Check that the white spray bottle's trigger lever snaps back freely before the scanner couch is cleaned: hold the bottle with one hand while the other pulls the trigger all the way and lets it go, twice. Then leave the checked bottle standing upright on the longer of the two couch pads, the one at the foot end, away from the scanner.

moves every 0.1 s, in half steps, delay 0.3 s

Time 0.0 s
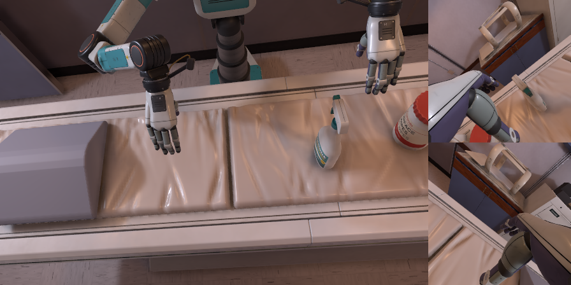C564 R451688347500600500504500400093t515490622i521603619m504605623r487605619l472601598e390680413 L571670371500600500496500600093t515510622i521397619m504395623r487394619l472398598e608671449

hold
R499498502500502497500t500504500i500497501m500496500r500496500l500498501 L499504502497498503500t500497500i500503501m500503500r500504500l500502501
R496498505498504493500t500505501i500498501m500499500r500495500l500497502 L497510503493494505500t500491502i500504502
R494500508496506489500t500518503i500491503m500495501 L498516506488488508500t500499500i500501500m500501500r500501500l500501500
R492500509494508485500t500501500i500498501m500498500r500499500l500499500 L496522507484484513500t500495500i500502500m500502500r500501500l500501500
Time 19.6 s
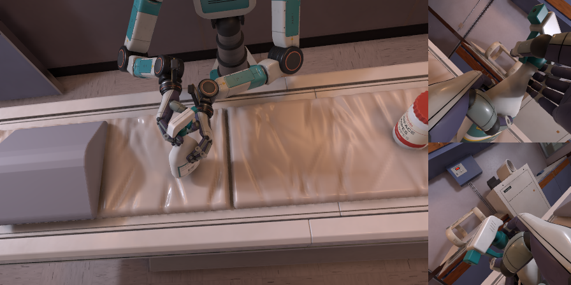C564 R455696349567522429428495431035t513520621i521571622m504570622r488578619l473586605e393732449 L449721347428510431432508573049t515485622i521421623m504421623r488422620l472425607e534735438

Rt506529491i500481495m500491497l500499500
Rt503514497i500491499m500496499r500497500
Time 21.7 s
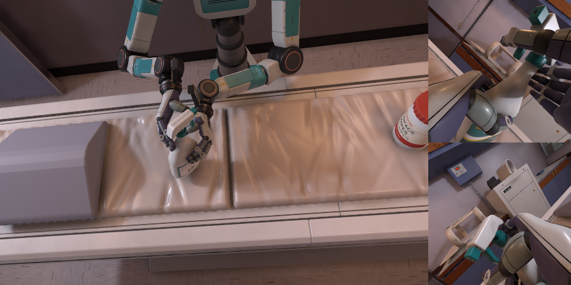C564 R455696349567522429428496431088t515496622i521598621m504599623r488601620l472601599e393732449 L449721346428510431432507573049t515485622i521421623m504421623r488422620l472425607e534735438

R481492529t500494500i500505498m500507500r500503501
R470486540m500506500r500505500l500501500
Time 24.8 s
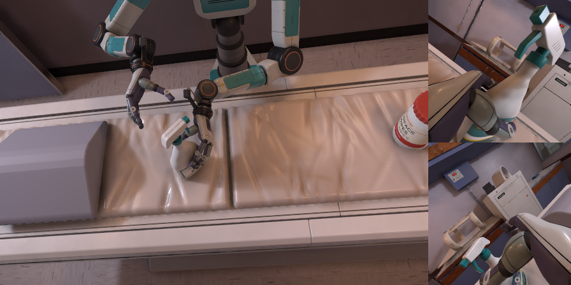C564 R434690366567522429428497431093t515490622i521603619m504605623r488605620l472602598e371721469 L448727346430526433433509574075t515497622i521407622m504407623r487408620l472410604e534734436

L545492546t500510500i500493498m500490500r500491500l499493496e555510522
L553488555e559512529
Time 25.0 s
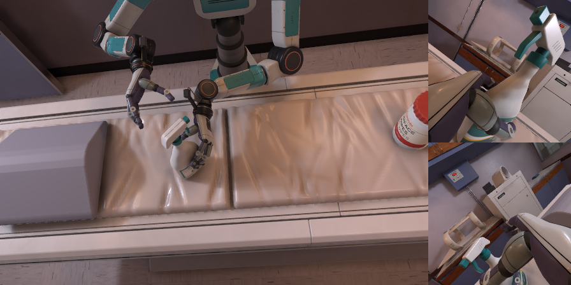C564 R434690366567522429428497431093t515490622i521603619m504605623r488605620l472602598e371721469 L449727347430526433433509574078t515499622i521405621m504406623r487406619l472406602e536735438

L558482559l500498499e563512534
L555478556e560508531
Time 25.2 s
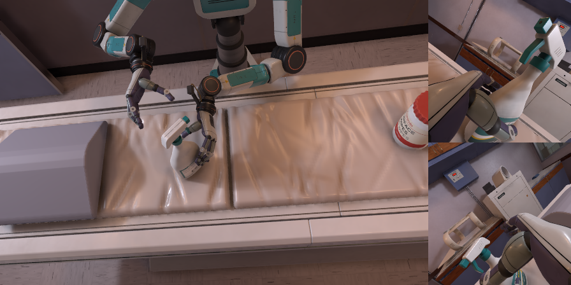C564 R434690366567522429428497431093t515490622i521603619m504605623r488605620l472602598e370721469 L454727351431526433433509573091t515505622i521399620m504399623r487401619l472401600e541736440

L550476549r500499500e552504528
L540480539e542500522
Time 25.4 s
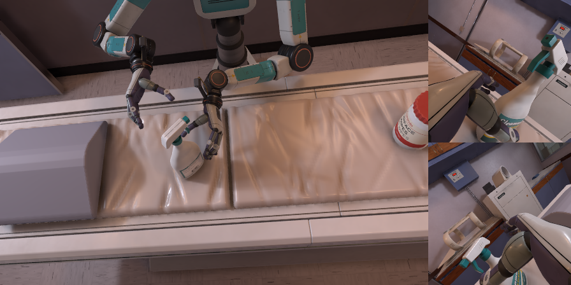C564 R434690366567522429428497431093t515490622i521603619m504605623r488605620l472602598e370721469 L460725358430527433433509574093t515510622i522397619m504395623r487396619l471398598e548737443

L528484529
L516490518
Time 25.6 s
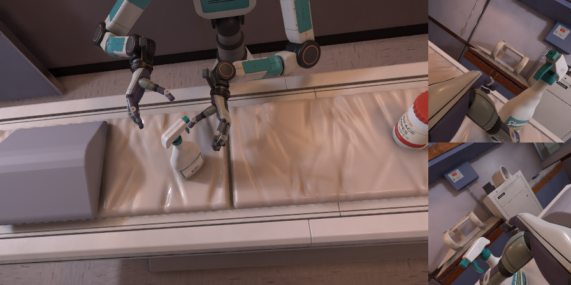C564 R434690366567522429428497431093t515490622i521603619m504605623r488605620l472602598e370721469 L466723364430527433433509574093t515510622i522397619m504395623r487395619l472398598e554737447

hold
L502498501
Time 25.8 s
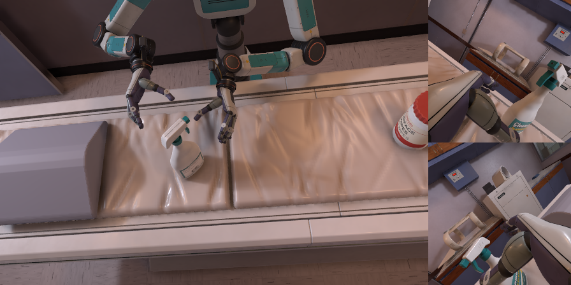C564 R434690366567522429428497431093t515490622i521603619m504605623r488605620l472602598e370721469 L470721368430527433433509574093t515510622i522397619m504395623r487395619l472398598e558737448

hold
hold
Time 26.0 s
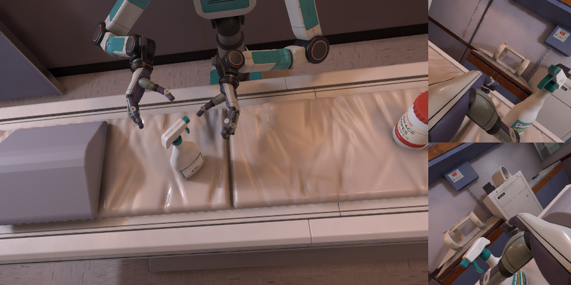C564 R434690366567522429428497431093t515490622i521603619m504605623r488605620l472602598e370721469 L471720369430526433433509574093t515510622i522397619m504395623r487395619l472398598e558737449

hold
hold
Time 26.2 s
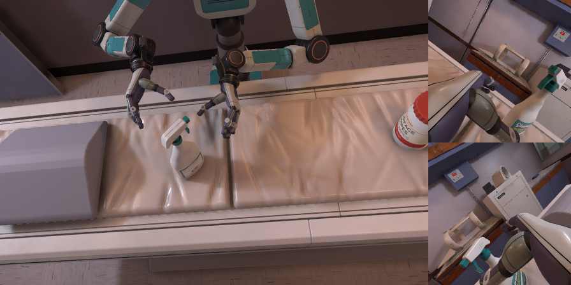C564 R434690366567522429428497431093t515490622i521603619m504605623r488605620l472602598e370721469 L471720369430526433433509574093t515510622i522397619m504395623r487395619l472398598e558737449

hold
hold
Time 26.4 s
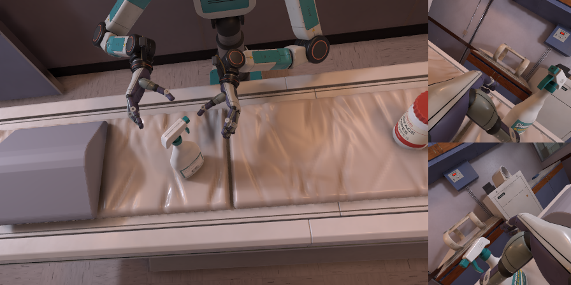C564 R434690366567522429428497431093t515490622i521603619m504605623r488605620l472602598e371721469 L471720369430526433433509574093t515510622i522397619m504395623r487395619l472398598e558737449

hold
hold
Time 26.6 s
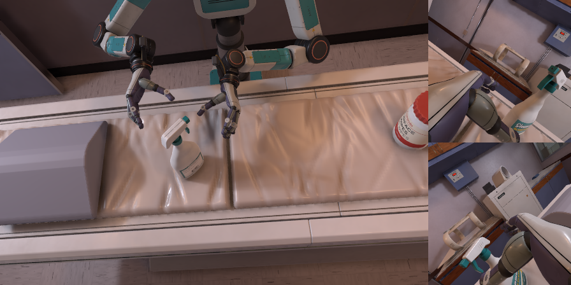C564 R434690366567522429428497431093t515490622i521603619m504605623r488605620l472602598e371721469 L471720369430526433433509574093t515510622i522397619m504395623r487395619l472398598e558737449

hold
hold
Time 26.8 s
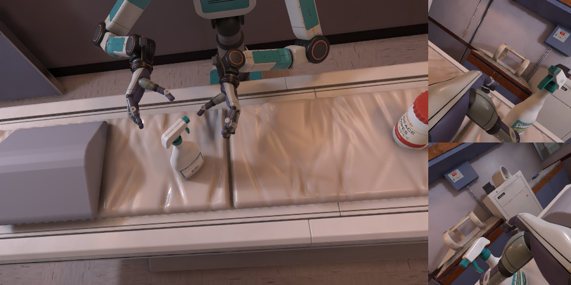C564 R434690366567522429428497431093t515490622i521603619m504605623r488605620l472602598e371721469 L471720369430526433433509574093t515510622i522397619m504395623r487395619l472398598e558737449

done
